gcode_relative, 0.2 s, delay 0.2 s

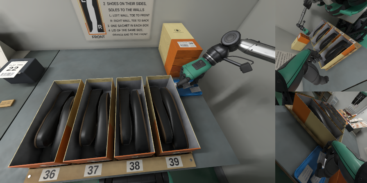R 468 -264 33, 3 0 -100, -25 97 0, 24, tips 16 20 106, 17 74 107, 6 44 68, -10 40 60, -21 39 55. L 367 356 250, 14 12 -98, -1 99 12, 63, tips 15 -7 124, 21 -86 126, 4 -86 125, -13 -86 122, -28 -89 109. Base. Head -5 41. Camera 176 -7 407, 60 -6 -80, -8 -100 2

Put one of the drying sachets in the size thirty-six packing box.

T1 G91 G1 X-5.2 Y34.3 Z24.3 A0.0 B-0.3 C-3.8 S9.0
T1 M100 (middle) 0.0 0.5 -1.1
T1 M100 (ring) 0.1 0.9 -1.0
T2 G91 G1 X-1.0 Y35.1 Z3.4 A2.7 B0.0 C1.4 S63.7
